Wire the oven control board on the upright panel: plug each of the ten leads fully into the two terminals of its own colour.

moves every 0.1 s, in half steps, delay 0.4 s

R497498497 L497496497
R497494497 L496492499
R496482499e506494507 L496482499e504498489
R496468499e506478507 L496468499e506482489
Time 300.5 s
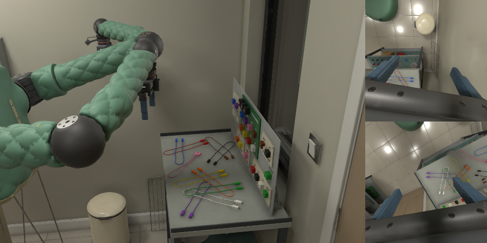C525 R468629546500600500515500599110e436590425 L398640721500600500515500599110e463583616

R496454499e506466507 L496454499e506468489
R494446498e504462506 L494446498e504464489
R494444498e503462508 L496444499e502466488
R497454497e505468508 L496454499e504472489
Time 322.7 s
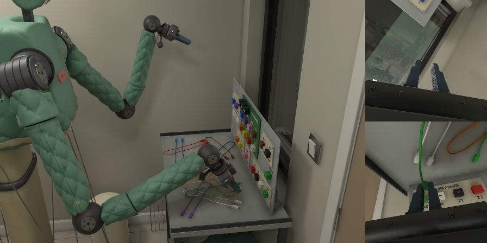C525 R556721548558582506490500599011e410714506 L511607718587548509472534590024e417697714

R510494501
hold
hold
hold
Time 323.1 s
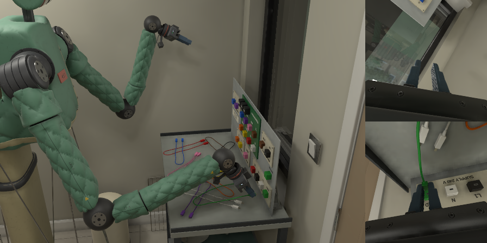C525 R569722544558581506490500600011e420710507 L512608718587548509472534590024e417697714

hold
hold
R502496496
R506496495500500502500
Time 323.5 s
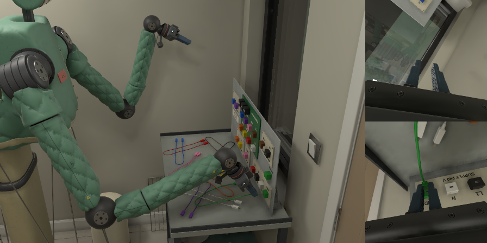C525 R571722545559581505491500600011e421710508 L512607718587548509472534590024e417697714

R510496497
R510496499
R508500499
R508502499500500498500
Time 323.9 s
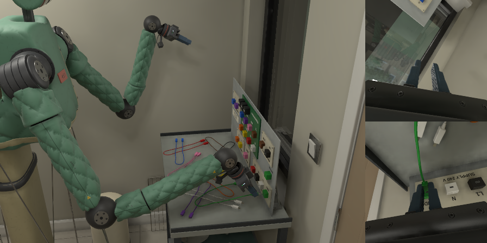C525 R572722545558581505491500600011e421709508 L512608718587548509472534590024e417697714

R508498499
R510498499500500498500
R510498499
hold
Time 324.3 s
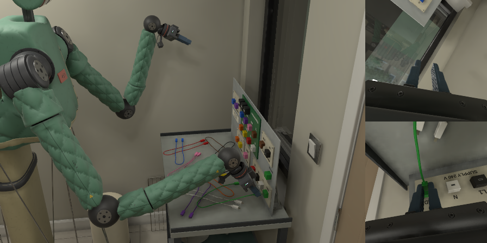C525 R574722544558582505491500600011e424708508 L512607718587548509472534590024e417697714

hold
hold
R512498499
R516498499
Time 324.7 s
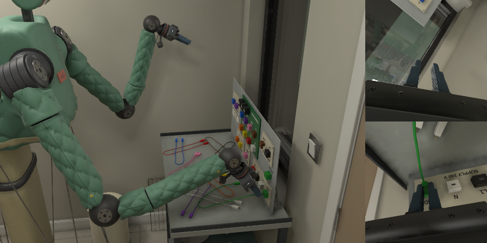C525 R575722545558581505491500600011e425708509 L511607718587548509472534590024e417697714

R520498500
R524498500501500494500
R528498500
R530498501501500492500
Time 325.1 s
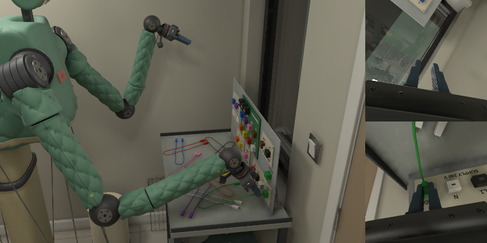C525 R575722545558582505491500600011e425708509 L512607718587548509472534590024e417697714

R530500501
R522498500
R514498499
R506498499501500494500
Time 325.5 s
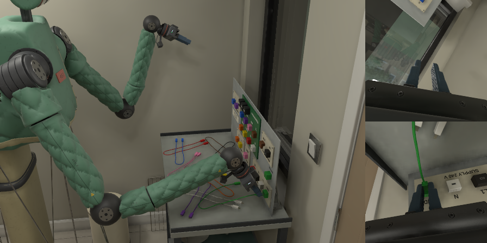C525 R576722545556582505491500600011e427707509 L511607718587548509472534590024e417697714

R500498498500500496500
R498498500
R498498500
hold
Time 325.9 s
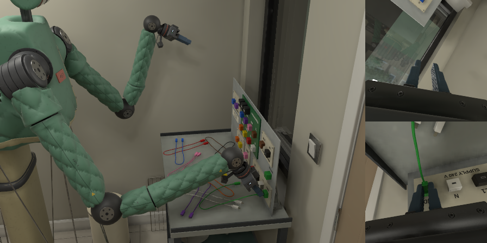C525 R577722545557582505491500600010e427707510 L512607718587548509472534590024e417697714

R498498500502500500500
hold
R498498500500500500513
hold
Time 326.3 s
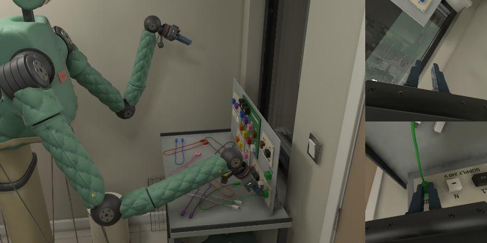C525 R577722545558581505491501600010e426708509 L512608718587548509472534590024e417697714

hold
R496496498
hold
hold
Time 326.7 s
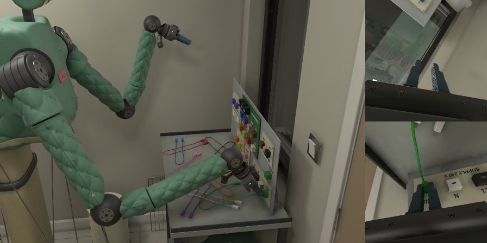C525 R577722545558581505491500600017e426708509 L512607718587548509472534590024e417697714

R496496498
R488492497
R474486498
R450476500500498500500
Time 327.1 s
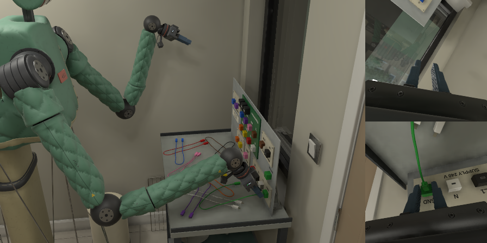C525 R576722545558581505491500600023e425708509 L512607718587548509472534590024e417697714

R429468510
R420468545500494502500
R426476584500492504500
R448488612500490504500
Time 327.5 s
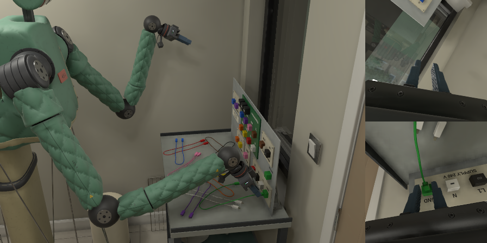C525 R574721545558581505491500600023e424708508 L512608718587548509472534590024e417697714

R465500629500488504500
R483514631500486504500
R493528622500488504500
R509546585500492504500
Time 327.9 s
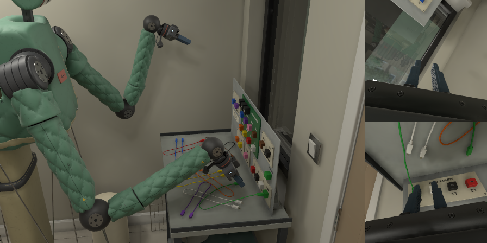C525 R557715557557582507486500599023e415712509 L511607718587548509472534590024e417697714

R522556546
R519548516502498500500
R508530503
R500514496
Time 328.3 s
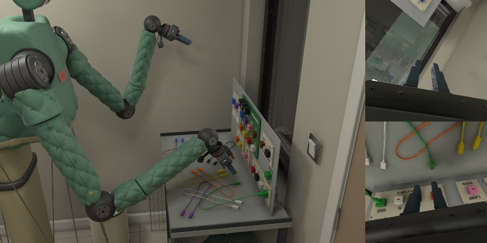C525 R554719581554584511479501598023e417714522 L512608718587548509472534590024e417697714

R498502498
hold
hold
R500502498
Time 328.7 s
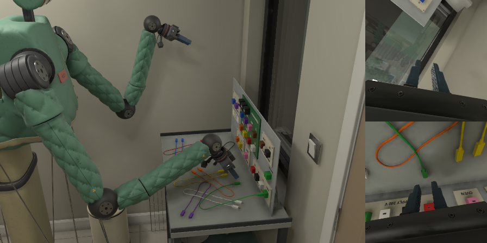C525 R558729588553584513477500597023e419714526 L512607718587548509472534590024e417697714

R504508496
R508518499
R510526499500502500500
R508530499
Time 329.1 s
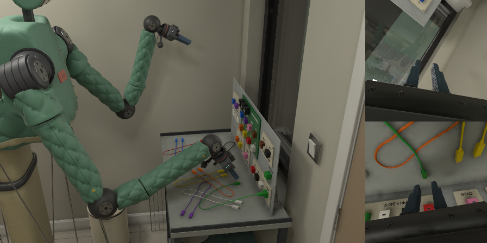C525 R558730588553584513477500597023e419714526 L512608718587548509472534590024e417697714

R506530499500502498500
R502522500
R498514498
R498504498
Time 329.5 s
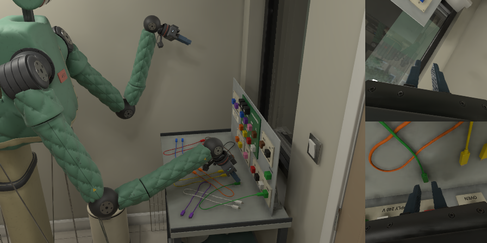C525 R560735588552584512477500597023e419714527 L512608718587548509472534590024e417697714

hold
hold
R498498498500500500477
hold
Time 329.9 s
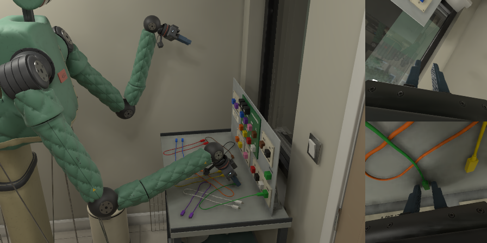C525 R561740588553584512478500598023e418714528 L512608718587548509472534590024e417697714

R498496498
hold
hold
hold
hold
